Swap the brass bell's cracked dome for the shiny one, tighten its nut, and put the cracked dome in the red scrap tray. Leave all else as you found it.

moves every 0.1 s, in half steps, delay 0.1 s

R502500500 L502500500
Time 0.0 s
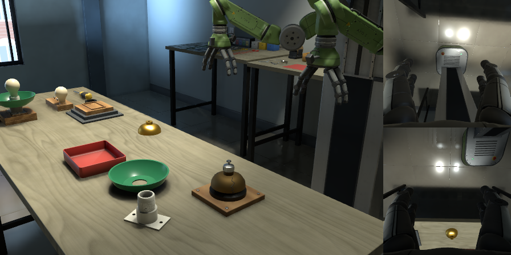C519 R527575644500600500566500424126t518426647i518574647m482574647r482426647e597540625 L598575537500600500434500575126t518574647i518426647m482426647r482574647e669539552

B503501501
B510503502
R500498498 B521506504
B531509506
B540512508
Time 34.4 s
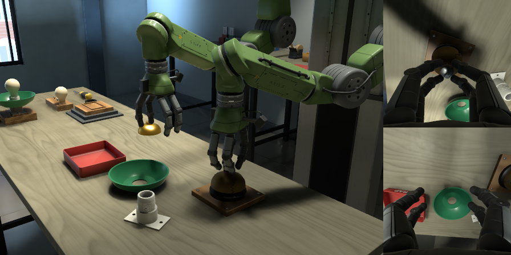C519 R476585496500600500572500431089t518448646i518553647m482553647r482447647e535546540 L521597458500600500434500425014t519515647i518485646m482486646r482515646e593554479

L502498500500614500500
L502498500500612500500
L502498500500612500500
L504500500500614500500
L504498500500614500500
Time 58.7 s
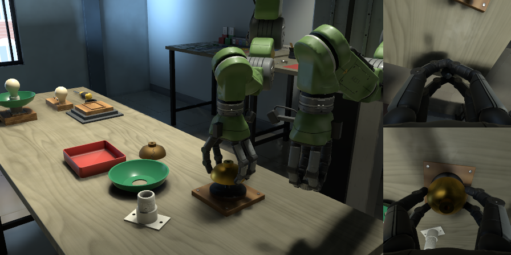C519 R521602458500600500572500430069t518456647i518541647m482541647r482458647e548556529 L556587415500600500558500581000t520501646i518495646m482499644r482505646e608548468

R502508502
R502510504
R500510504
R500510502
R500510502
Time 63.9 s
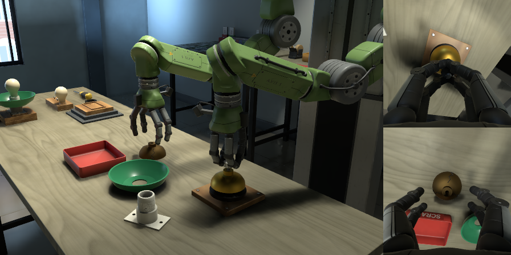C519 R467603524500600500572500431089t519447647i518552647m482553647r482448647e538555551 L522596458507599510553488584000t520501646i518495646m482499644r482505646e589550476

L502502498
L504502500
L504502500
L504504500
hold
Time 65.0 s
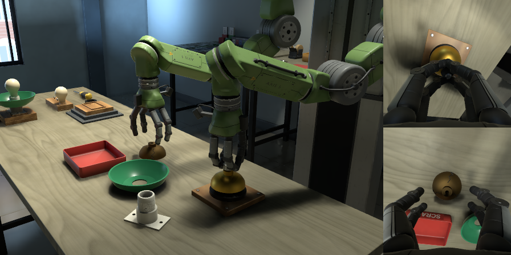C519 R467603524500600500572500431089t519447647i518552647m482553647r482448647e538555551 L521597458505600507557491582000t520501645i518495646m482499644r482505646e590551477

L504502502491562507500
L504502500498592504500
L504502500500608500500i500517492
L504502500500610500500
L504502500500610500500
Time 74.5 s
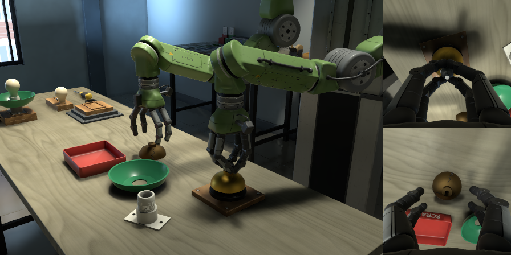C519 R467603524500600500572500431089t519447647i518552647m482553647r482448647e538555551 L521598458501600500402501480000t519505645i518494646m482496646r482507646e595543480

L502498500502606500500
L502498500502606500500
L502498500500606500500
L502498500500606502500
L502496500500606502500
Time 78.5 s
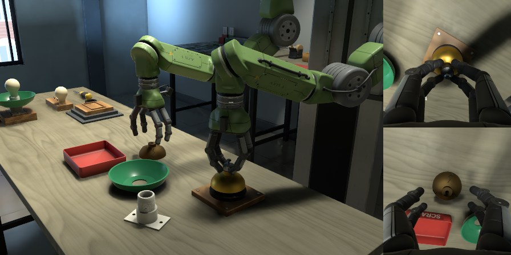C519 R467603524500600500572500431089t519447647i518552647m482553647r482448647e538555551 L521598459500600500597500477014t519515647i518485647m482485647r482514647e593554479

L502500500500394500500
L502498500500392500500
L502498500500392502500
L504498500500400502500
L504498500500438500500
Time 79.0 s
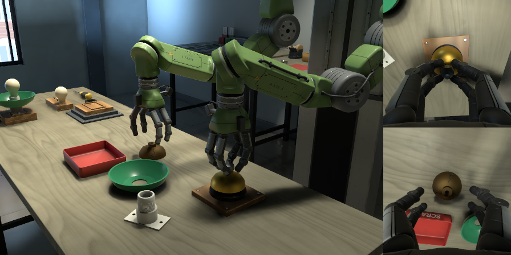C519 R467603524500600500572500431089t519447647i518552647m482553647r482448647e538555551 L521598459500600500579500561014t519515647i518485647m482485647r482514647e593556479

L502498500500478500500
L502500500500496500500
hold
hold
L504498500500504500500t500496499i500504499m500504499r500497500
L504498500500508500500t500494499i500506499m500506499r500495500
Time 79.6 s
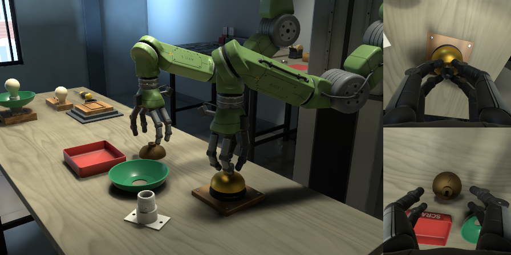C519 R467603524500600500572500431089t519447647i518552647m482553647r482448647e538555551 L521598459500600500566500575014t519515647i518485647m482485647r482514647e593557479

L504500500500510500500t500494500i500506500m500506500r500495500
L502500500500510500500t500495500i500505500m500505500r500495500
L502498500500514500500t500495500i500505500m500505500r500495500
L502498500500524500500t500495500i500505500m500505500r500495500
L504498500500554500500t500497499i500505498m500505498r500495498
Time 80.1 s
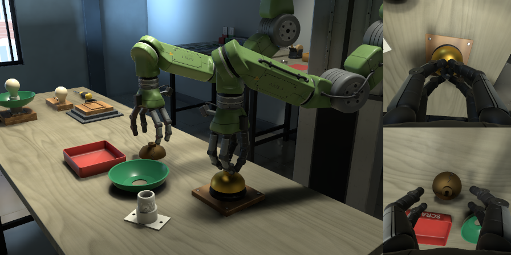C519 R467603524500600500572500431089t519447647i518552647m482553647r482448647e538555551 L521598458500600500573500568000t519507647i518492647m482492647r482509647e592557479

L504498500500586500500t499494497i500511495m500510495r500490495
L502500500500602500500t499492495i500515492m500514492r500486492
L502498500500606500500t499491494i500516491m500515492r500485492
L504498500502608500500t500490494i500517491m500516492r500484491
L502498500502606500500t500489494i500519490m500517491r500482491
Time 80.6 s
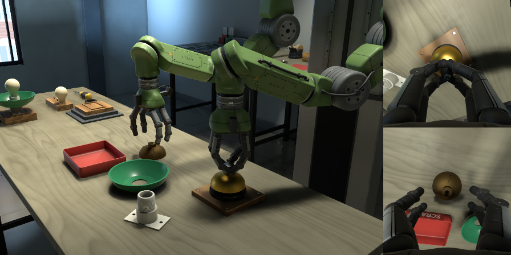C519 R467603524500600500572500431089t519447647i518552647m482553647r482448647e538555551 L521598458501600500600499490000t519505645i518494646m482495646r482506646e593554479

L502498500500606502500
L504496500500606502500
L504496500500606500500
L502498500500606500500
L502498500500606500500
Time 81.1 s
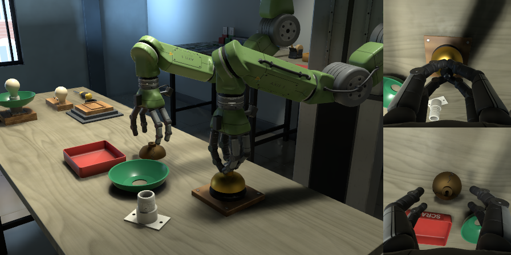C519 R467603524500600500572500431089t519447647i518552647m482553647r482448647e538555551 L521598459500600500548500412000t519505645i518494646m482495645r482506646e594552479

L504496500500606500500
L502498500500606500500
L502498500500606500500
L504498500500606500500
L502498500500608500500
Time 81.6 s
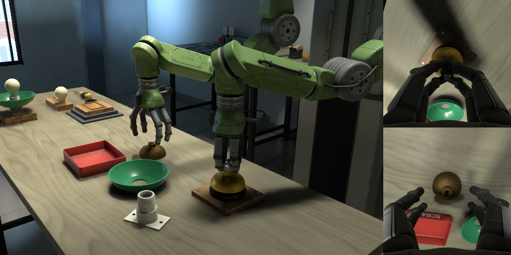C519 R467603524500600500572500431089t519447647i518552647m482553647r482448647e538555551 L521598459500600500454500411000t519505645i518494646m482495645r482506646e594549480

L502498500500606500500
L502496500502606500500
L502498500502606500500
L502498500500606502500
L504498500500606502500
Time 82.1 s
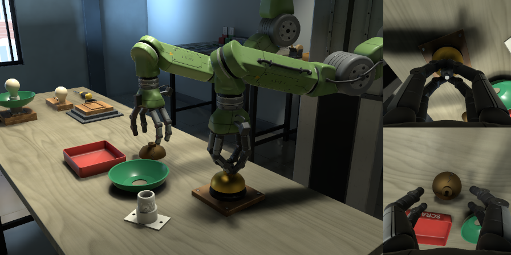C519 R467603524500600500572500431089t519447647i518552647m482553647r482448647e538555551 L521599458501600500401501489000t519505645i518494646m482495645r482506646e595545480

L502498500500606500500
L502498500500606500500
L502496500500608500500
L502498500502608500500
L502498500502606500500
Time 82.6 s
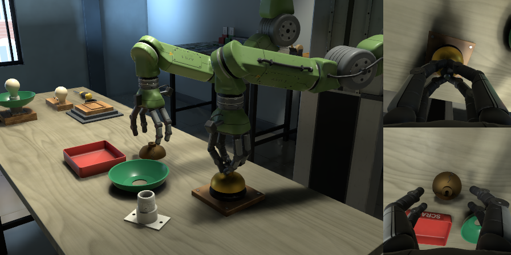C519 R467603524500600500572500431089t519447647i518552647m482553647r482448647e538555551 L521599458501600500436500577000t519505645i518494646m482495645r482506646e595541480

L502498500500606502500
L504498500500598502500
L502498500500562500500
L502498500500524500500
Lt499491496i500516492m500514493r500485492
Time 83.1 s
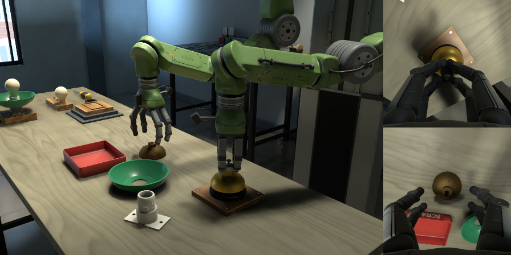C519 R467603524500600500572500431089t519447647i518552647m482553647r482448647e538555551 L521599458500600500507500600000t519505645i518494646m482495645r482506646e596539480

Lt500492496i500514493m500512494r500487493
R504500500 L502498500500498500500t500493497i500513494m500511495r500488494
R504510500 L502498500500496500500t500497498i500508496m500506497r500492496
R506522503 L502498500500492500500t499504500i500499499m500497499r500501499
R506536503 L502498500500488500500t499509501i500492501m500491501r500507501
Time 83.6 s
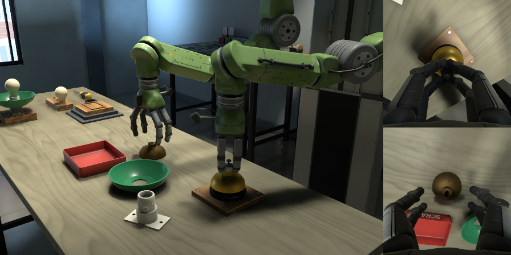C519 R468604524500600500572500431089t519447647i518552647m482553647r482448647e539555551 L521599458500600500507500600000t519505646i518494646m482495646r482507646e596539480

R506544503 L502498500500480500500i500491501m500491501r500508501
R504540502e504512500 L504498500500448500500t500507501i500491501m500492502r500508501e500488500
R502530502e502510500 L504498500500414500500t500502500i500496500r500504500
R502522500 L504498500500396500500i500499500m500499500r500501500
R504518500 L502500500500394500500
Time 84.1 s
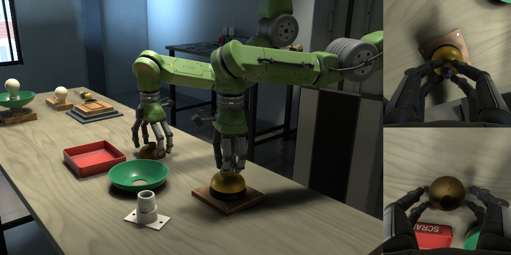C519 R468614525500600500572500431089t519447647i518552647m482553647r482448647e540558551 L521598458500600500468500595015t518515647i518485647m482485647r482515647e596538480

R502508500 L502498500500394500500
L504500500500392500500
L504498500500392500500
L502498500498392500500
L502498500498394500500
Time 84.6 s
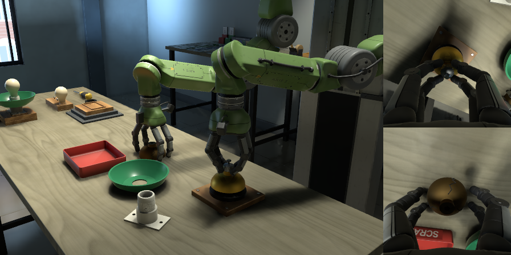C519 R468616525500600500572500431089t519447647i518552647m482553647r482448647e540559551 L522598458500600500401500516014t518515646i518485647m482486646r482515647e595544480

L502500500500394500500
L502500500500392500500e498508498
L502498500500392500500
L504498500500394500500
L504498500500394500500
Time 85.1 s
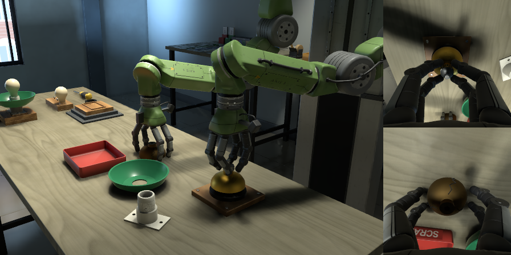C519 R468616525500600500572500431089t519447647i518552647m482553647r482448647e540559551 L521598458500600500433500426014t518515646i518485647m482486646r482515647e595547480

L502500500500392500500
L502500500500392500500
L502500500498394500500
L502498500500394500500
L502498500500392500500
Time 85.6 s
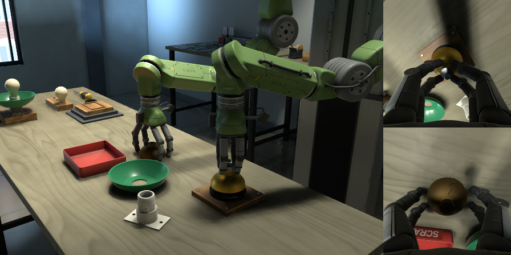C519 R468616525500600500572500431089t519447647i518552647m482553647r482448647e540559551 L521599459500600500515500401014t518515646i518485647m482486646r482515647e594550480

L504498498500392500500
L502498500500394500500
L502500500500394500500
L502498500500394500500
L504498500500392500500
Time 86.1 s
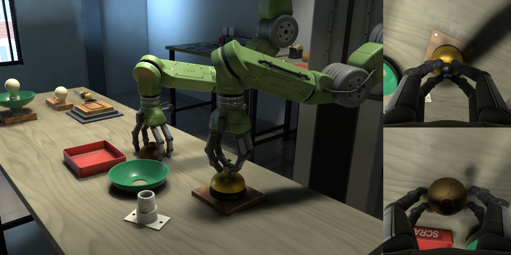C519 R468616525500600500572500431089t519447647i518552647m482553647r482448647e540559551 L521598459500600500594500467014t518515646i518485647m482486646r482515647e593554479

L502498500500392500500
L504500500500394500500
L502498500498394500500
L504498500498400500500
L502498500500436502500
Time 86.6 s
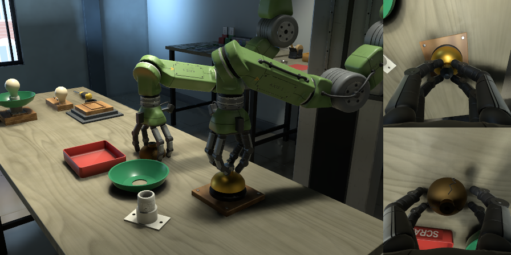C519 R468616525500600500572500431089t519447647i518552647m482553647r482448647e540559551 L521598458501600500580500561014t518515646i518485647m482486646r482515647e592557479

hold
L502498498500496500500
hold
hold
Rt500505500i500498500m500498500r500503500 L502498500500506500500t500498500i500503500m500502500r500497500
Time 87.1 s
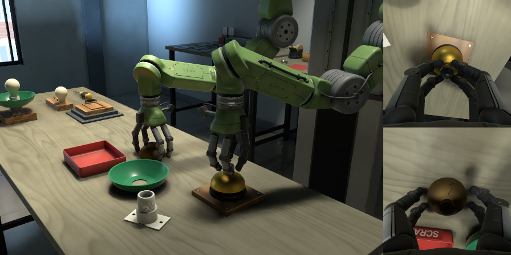C519 R468616525500600500572500431089t519447647i518552647m482553647r482448647e540559551 L521598458500600500566500575014t518515646i518485647m482486646r482515647e592557479

Rt500507500i500496500m500496500r500505500 L504498500500508500500t500496500i500505500m500505500r500495500
Rt500506500 L504500500500510500500t500496500i500505500r500495500
Rt500502500i500496500m500496500r500505500 L502500500500510500500t500496500i500505500m500505500r500495500
Ri500496500m500496500r500505500 L502498500500514500500t500496500i500505500m500505500r500495500
Ri500496500m500496500r500505500 L502498500500522502500t500496500i500505500m500505500r500495500
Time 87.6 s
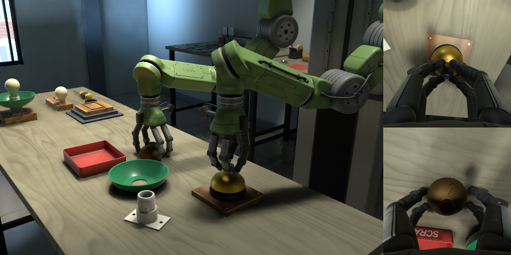C519 R468616525500600500572500431079t519454647i518548647m482549647r482453647e540559551 L521598458501600500572499569004t518510646i518490647m482491647r482509647e592557479

Rt500502500i500496500m500496500r500505500 L504498500500554502500t500495500i500505500m500505500r500495500
Rt500503500i500496500m500496500r500505500 L504500500500588500500t500499500i500502499m500502499r500497499
Rt500503500i500501500m500496500r500499500 L502500500500604500500t500495497i500510495m500509495r500490495
Rt500503500i500501500m500500499r500499500 L502500500500606500500t500491494i500517491m500516491r500483491
Rt500504500m500501500 L504500500500606500500t500487493i500520489m500520489r500479488
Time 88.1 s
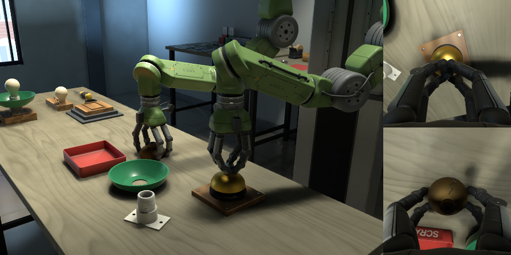C519 R468616525500600500572500431074t519456647i518546647m482545647r482456647e540559551 L521598458500600500598500519000t518507647i518493647m482493647r482507647e593556479

Rt500505500m500501500 L502498500500606500500t500489494m500518490r500480489
Rt500502500i500495500m500494500r500505500 L502498500500606500500t500489495
Rt500507499i500485499m500485499r500514499 L504498500500606500500
Rt500512498i500477497m500477497r500521497 L504496500500606500500
Rt500514498i500478497m500478497r500521497 L502498500500606500500
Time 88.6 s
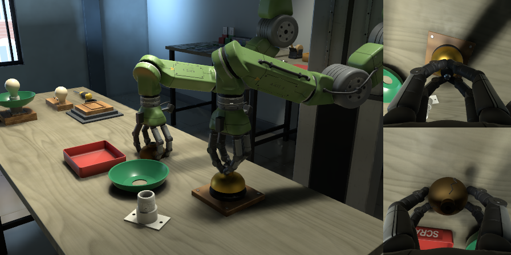C519 R468616525500600500572500431071t519458647i518545647m482544647r482457647e540559551 L521599458500600500571500429000t519505645i518494646m482495645r482506646e594554479

Ri500480497 L502498500500606500500m500518491
L504496500500606500500
L502498500500606500500
L502498500500606500500i500519490
L504498500500606500500
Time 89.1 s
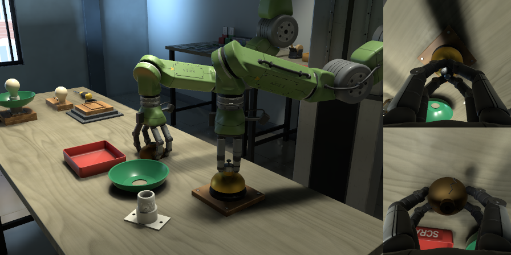C519 R468616525500600500572500431068t519459647i518543646m482542647r482458646e540559551 L521599459500600500472500404000t519505645i518494646m482495645r482506646e594550480

L502498500500606500500
L502498500500606500500
L502498500500606500500
L502498500502606500500
L502498500502606500500
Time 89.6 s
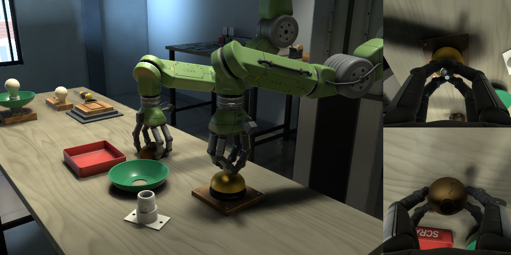C519 R468616525500600500572500431068t519459647i518543646m482542647r482458646e540559551 L521599459500600500408500461000t519505645i518494646m482495645r482506646e595547480

L502498500500606502500
L502498500500608502500
L502498500500608500500
L502498500500606500500
L502498500500606500500
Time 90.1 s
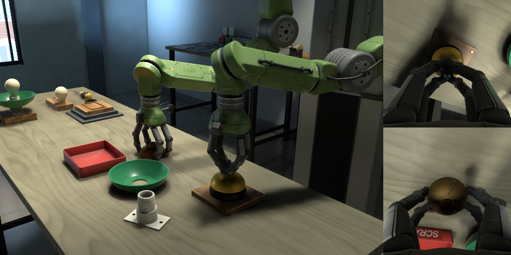C519 R468616525500600500572500431068t519459647i518543646m482542647r482458646e540559551 L521599458500600500422500563000t519505645i518494646m482495646r482506646e595543480

L502498500500606500500
L502498500500606500500
L502498500502600500500
Re498502500 L502498500502562500500e500468500
L504498500500522500500
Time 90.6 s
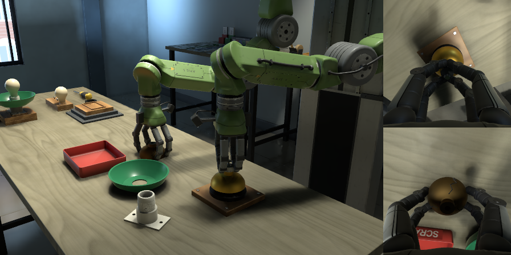C519 R468616525500600500572500431068t519459647i518543646m482542647r482458646e540560551 L521599458501600500503500600000t519505645i518494646m482495645r482506646e595538480

Lt499491496i500516492m500515493r500483492
Lt499493497i500514494m500512495r500486494
hold
Lm500513494r500486493
Lr500485493
L504498500
hold
Lt500492496i500515492m500514493r500484492
Lt500490495i500517491m500516492r500482491
Lt500489495i500519490m500518491r500480490
R502490500 Lt500491495i500517491m500515492r500483491
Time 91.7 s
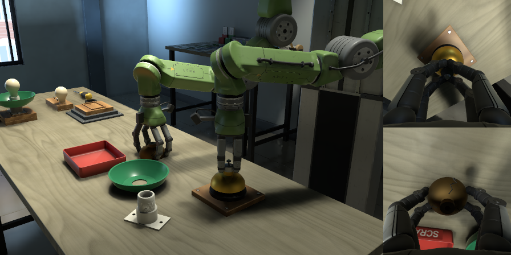C519 R468616525500600500572500431068t519459647i518543646m482542647r482458646e540560551 L521599458501600500507500600000t519505646i518494646m482495646r482506647e595537480

R502476500 L504498502500496502500t500498498i500507496m500505496r500493495
R502456500 L504496502500490502500t499506500i500495499m500494500r500504499
R504434500502502500500 L504496500500488500500t499509501i500491500m500490501r500508500
R491424495502504500500 L504498500500466500500i500491500r500508501
R468424484500506500500 L504498500500428500500t500505501i500492501m500493501
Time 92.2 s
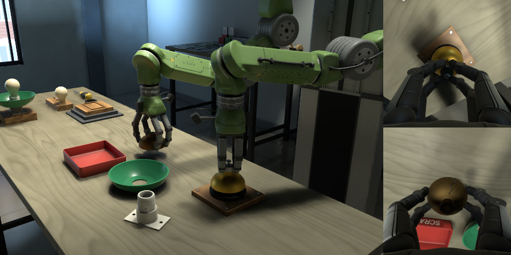C519 R468606525500600500572501430068t519459647i518543646m482542647r482458646e540557551 L522598459500600500498500600007t518512646i518489646m482489646r482511646e596537480

R442440475500508500500 L502500498500402500500i500497500m500498500
R421468469500510500500 L500500498500394500500i500499501
R411490466500512500500 L500500500500394500500i500501500
R408496463500512500500 L502498500500394500500
R410496463500512502500 L504498500500394500500i500501500
